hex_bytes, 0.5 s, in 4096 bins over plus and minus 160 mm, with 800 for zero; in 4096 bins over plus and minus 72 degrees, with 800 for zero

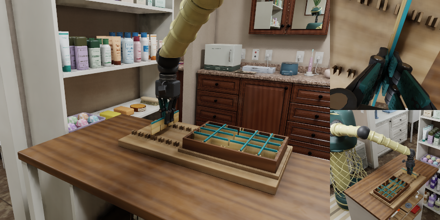R 12 311 938, 0 100 1, -84 0 55, 3. Base. Camera 396, 0 28 96, 100 -1 0

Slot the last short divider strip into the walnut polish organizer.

7FE34B5CF800800800FFF800800800
